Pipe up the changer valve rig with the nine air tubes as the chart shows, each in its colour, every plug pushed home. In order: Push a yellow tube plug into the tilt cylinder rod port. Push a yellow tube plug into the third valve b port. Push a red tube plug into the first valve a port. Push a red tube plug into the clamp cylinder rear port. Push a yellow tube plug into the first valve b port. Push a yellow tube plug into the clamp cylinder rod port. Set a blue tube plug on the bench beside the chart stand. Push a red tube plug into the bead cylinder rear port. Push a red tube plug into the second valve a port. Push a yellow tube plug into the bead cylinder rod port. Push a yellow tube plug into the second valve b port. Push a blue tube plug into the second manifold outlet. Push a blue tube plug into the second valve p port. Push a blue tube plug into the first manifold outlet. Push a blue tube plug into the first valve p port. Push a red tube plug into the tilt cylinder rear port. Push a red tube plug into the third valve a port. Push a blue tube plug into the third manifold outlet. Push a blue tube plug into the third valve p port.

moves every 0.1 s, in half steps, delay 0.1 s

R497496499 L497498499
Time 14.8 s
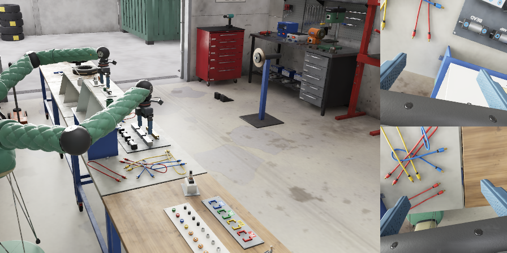C523 R447691694500600500552500415110e390655582 L360684867500600500552500415110e234645880

R497494499 L497494499
R497486499e507492514 L497486499e516494499
R496476501e507480514 L496476501e515484497
R496466501e508470516 L496466501e515474497
R496458501e508468516 L496460501e516470499
R498448501e510458518 L497448499e518460498
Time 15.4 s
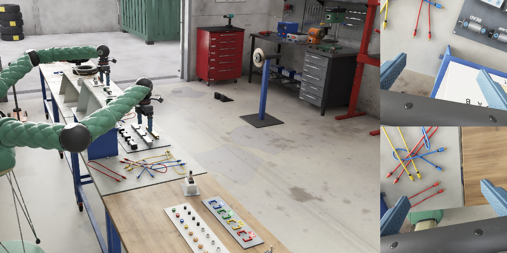C523 R447687694500600500552500415110e390651582 L360680867500600500552500415110e234641880

R498448501e508456516 L497448499e518460498
R497452499e508458516 L497454499e518462498
R496454501e507458514 L498456501e518462498
R496454501e508460516 L497456499e516462499
R496454501e508458516 L496454501e516460499
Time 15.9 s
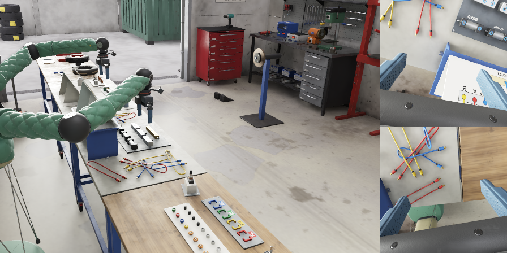C523 R447674694500600500552500415110e390638582 L360667867500600500552500415110e234628880

R497450499e508454516 L496452501e516458499
R497452499e508454516 L496452501e518458498
R497454499e508458516 L497454499e518460498
R497454499e508458516 L497454499e518460498
R497454499e508458516 L497456499e518460498
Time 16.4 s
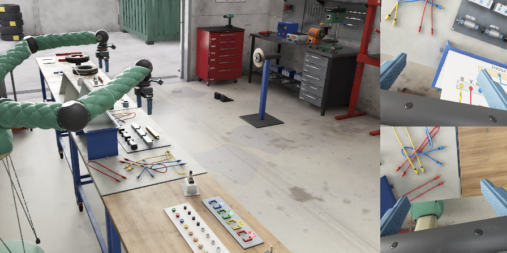C523 R447662694500600500552500415110e390626582 L360655867500600500552500415110e234616880

R497452502e508458516 L497454499e518462498
R496454501e510458518 L496456501e518462498
R496454501e508458516 L496456501e518462498
R496456501e508460516 L496456501e518464498
R497456499e510460518 L497456499e519464497
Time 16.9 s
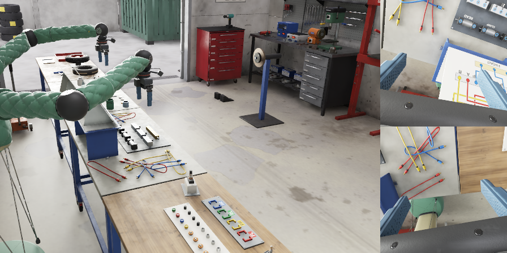C523 R447653694500600500552500415110e390618582 L360646867500600500552500415110e234608880

R497458499e510464518 L497460499e518466498
R497458499e510464518 L497460499e518466498
R497458502e510462518 L498460501e518466498
R496460501e510462518 L497460502e519466499
R496454501e508458516 L496456501e518462498
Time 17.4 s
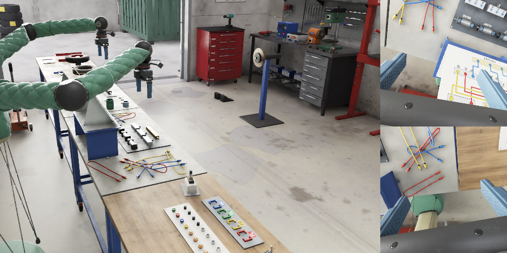C523 R447642694500600500552500415110e390608582 L360635867500600500552500415110e234598880

R497458499e508460516 L494458499e518464498
R497458499e510462518 L497458499e519466497
R496464501e510466518 L497464499e519470499
R496468501e510464515 L497470499e519468499
R497480499e510476515 L496482501e516480499
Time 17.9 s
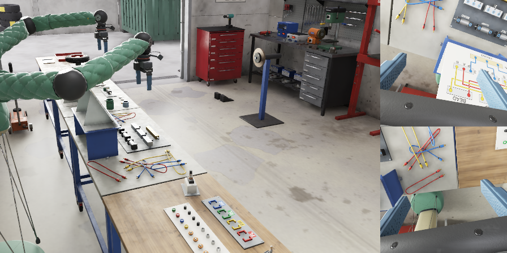C523 R447632694500600500552500415110e390596581 L360625867500600500552500415110e234586880

R497490499
hold
hold
hold
hold
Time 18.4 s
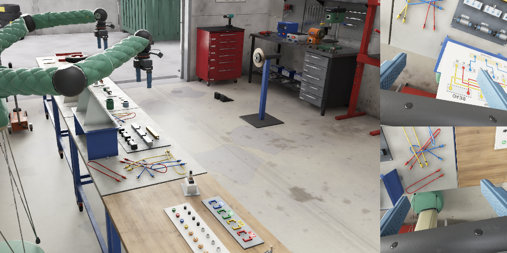C523 R447631694500600500552500415110e390595581 L360624867500600500552500415110e234585880

hold
R496494501
R493496504503502501500
R492498510506504501500
R490502514507508503500
R488502518509510503500
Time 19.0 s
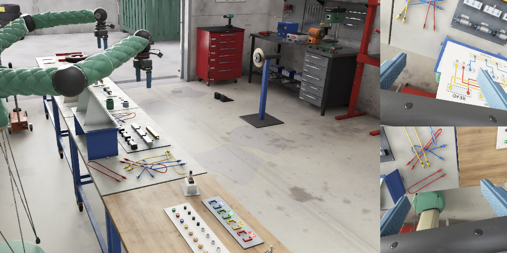C523 R446631695499600502551502414110e390595581 L360623867500600500552500415110e234585880

R485502524512512507500e508500516
R483502528514514507500e508498516
R479500533516516509500e508500516
R476500536518520509500e509506513
R474502539521524513500e509508513
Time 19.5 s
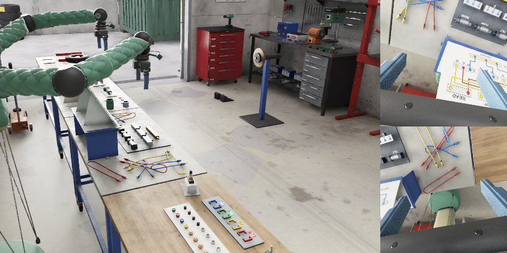C523 R443632701495599513540514410110e390595581 L360623867500600500552500415110e234585880

R473500542523526516500e508506512
R472498545523528520500e508508512
R470492549525530522500e509508513
R468490553524534525500e509508513
R468486556526536528500e508508512
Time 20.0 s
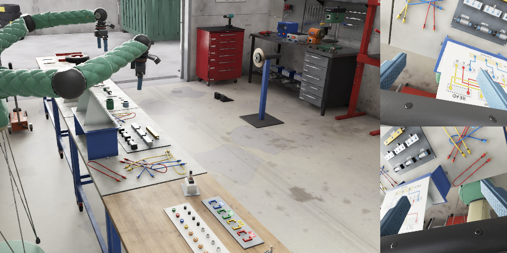C523 R437633713486593534515536408110e390597580 L360623867500600500552500415110e234585880

R469482557527538533500e508508512
R470478556527540537500e508508512
R470472556527544544500e508510512
R474468554527546547500e508510512
R476462554526548553500
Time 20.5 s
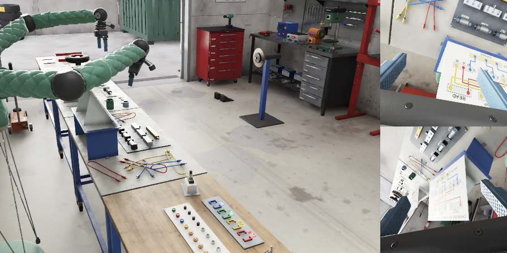C523 R430629727476576560469553421110e389599579 L360623867500600500552500415110e234585880

R482458553526548557500
R489456548525548563500e507516507
R497454545524550568500e507508510
R504452538524548571500e507508510
R511454534524548575500
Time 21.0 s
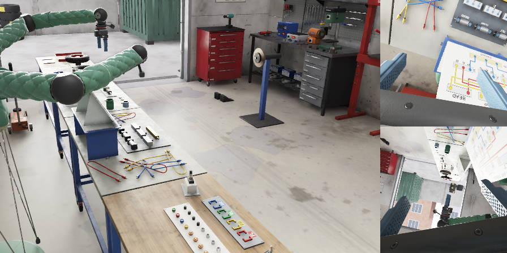C523 R427619740476546585417535457110e388601577 L360623867500600500552500415110e234584880

R517456529523548581500
R523464523522548586500
R528472517522544586500
R531480510521542589500
R533488507523542591500
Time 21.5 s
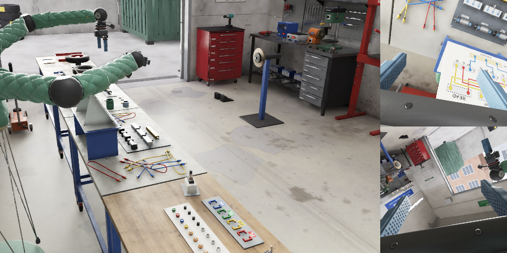C523 R433610747493516599405469498110e388604575 L360623867500600500552500415110e234585880

R537494502524542593500
R541498496524540593500
R545498491524538590500
R547500488526538589500
R545506484528538588500e510508515
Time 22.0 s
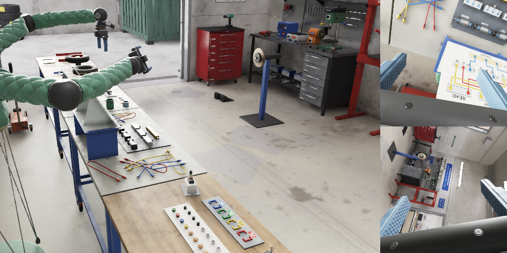C523 R444609747523501597462408510110e387606574 L360623867500600500552500415110e234585880

R544514480529540586500e510504515
R541518475531540585500e510506515
R536528471531542585500e511510517
R531534467532542580500e510506515
R526542463534544579500e510504515
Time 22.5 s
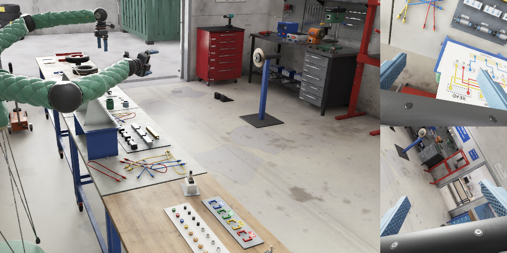C523 R457615741556509582543412480110e387608574 L360623867500600500552500415110e234585880

R521548459533546577500e510504515
R513554458531548575500e510502515
R505556458531548571500e510500515
R499558455531552568500e511504517
R490558453528552563500e511506517
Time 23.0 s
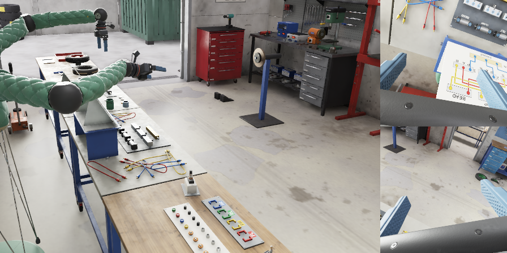C523 R461628731572530563569460440110e387609574 L360624867500600500552500415110e234585880

R483562449527554561500e509502513
R477560448525556558500e510502515
R470556448521556553500e510502515
R464554450519556550500e511504517
R461550449516556545500e511506517
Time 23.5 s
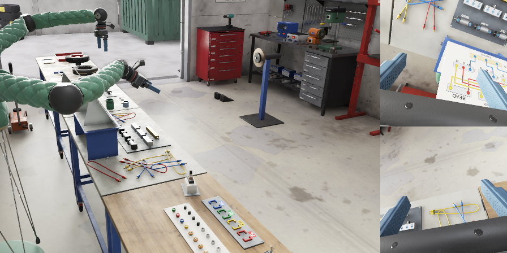C523 R457644718573557537539509408110e387609574 L360623867500600500552500415110e234584880

R455548448513556542500e510506515
R451546449511554538500e510502518
R450540451508554533500e510502515
R449532450504554531500e511504517
R449528453502550528500e510504515
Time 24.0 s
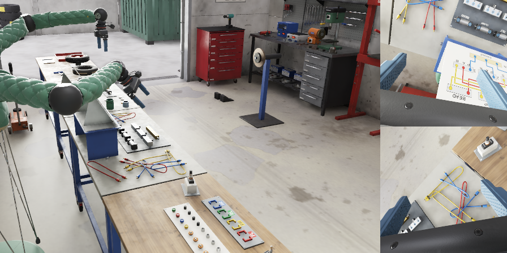C523 R447656705561578512486526404110e387610574 L360624867500600500552500415110e234585880

R448524455500548524500e510500515
R447520456497546521500
R449512460497542517500
R452510460496540515500
R455508462495538513500
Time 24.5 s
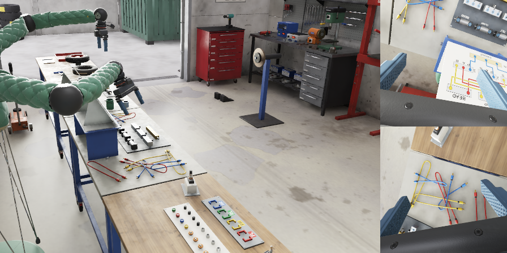C523 R433663692542590488440518422110e387611574 L360623867500600500552500415110e234585880

R457504464492536513500
R457502469492532510500
R462498472493528507500
R465498473492526506500
R470496477492524506500
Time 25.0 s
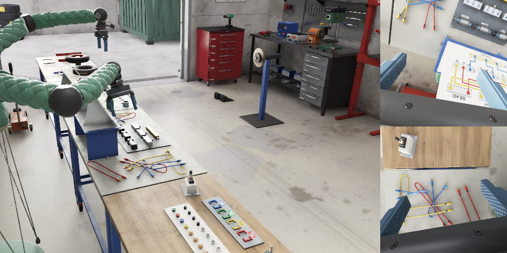C523 R424665685529592473420508440110e387612574 L360623867500600500552500415110e234585880

R472496480492520506500
R476496482493518504500
R478496486494514502500
R482494488494512502500
R486494490496508501500
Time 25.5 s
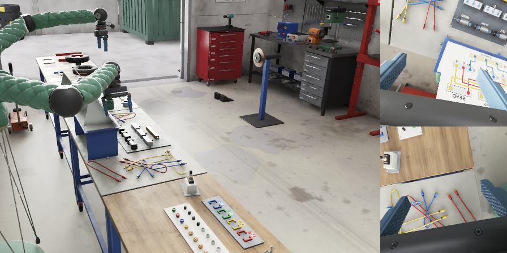C523 R417665680520591463411502455110e388612574 L360623867500600500552500415110e234585880

R490496492498506501500
R492496496
hold
hold
hold
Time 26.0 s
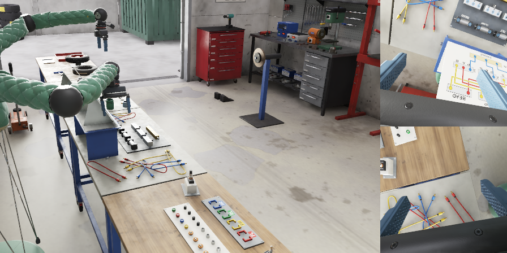C523 R416664678518590461409500459110e388612574 L360623867500600500552500415110e234585880

hold
hold
R496494501
hold
R494496499
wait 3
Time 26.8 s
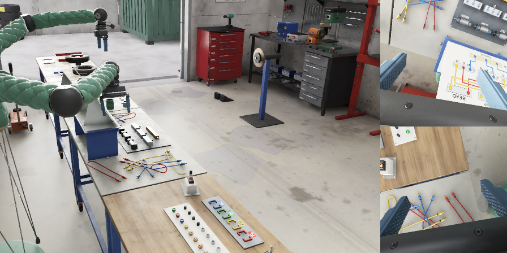C523 R415664678518590461409500459110e387612574 L360623867500600500552500415110e234585880

L499498498499500498500
L498498494496498498500
L499498488494498494500
L503498483490496492500e513502498
L506498477486494490500e511498498
L509494470483492490500e509502499
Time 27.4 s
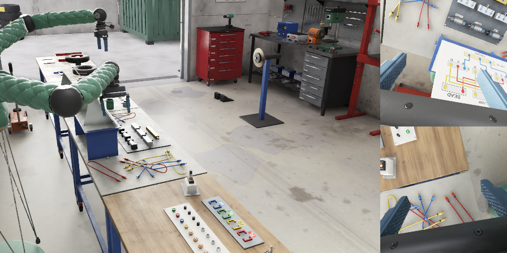C523 R415664678518590461409500459110e387612574 L361624864504600494554493416110e233585880

L510492464479490487500e506508501
L513490458474488486500e501508502
L514486452470484484500e498504501
L515480447466482482500e497506502
L516472446462480482500e492508503
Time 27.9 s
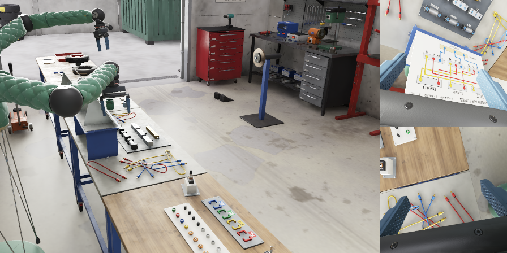C523 R415664678518590461409500459110e387612574 L365622854517595475561470426110e230585881

L517464443457476483500e495510503
L519456442453472484500e492510503
L520448443448472484500e492508503
L520438448444468485500e486514504
L520430455441466487500e486512504
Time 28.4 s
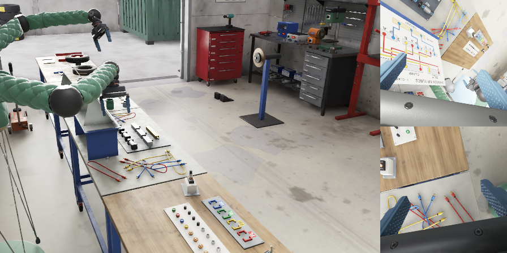C523 R415664678518590461409500459110e387612574 L371611840539575446567437461110e224586882

L519422463436462490500e483512504
L518414473432460493500e483512504
L515410487429460495500e481512503
L513406501424458498500e481514503
L514404517419456501500e481514503
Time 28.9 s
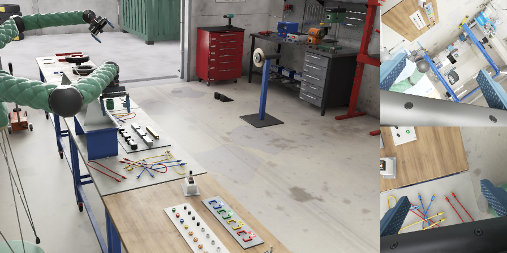C523 R415664678518590461409500459110e388612574 L376591833565535432565429526110e215588883

L511412534416456504500e476516504
L507420550413456508500e476518504
L503434565413456510500e473518503
L499444580411456514500e478518503
L494462588410456517500e475516502
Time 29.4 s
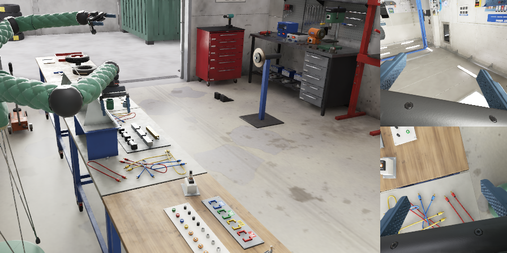C523 R415664678518590461409500459110e388612574 L379571845588495452545478586110e206590883

L489478594409456518500e479516502
L484494598410456520500e481512501
L477508595412458520500e486510500
L472522591416460523500e483506500
L467532583419460523500
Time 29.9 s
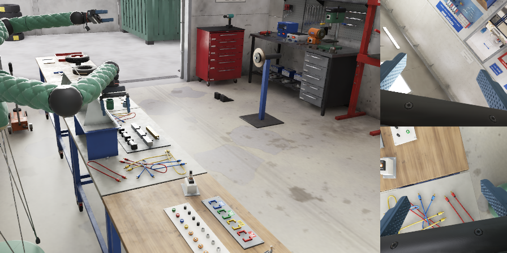C523 R415664678518590461409500459110e388612574 L375570869600491497508556583110e196592883

L460544573420460525500
L454554560420462525500
L448560545424464527500
L444564531428466529500
L437568518431468530500
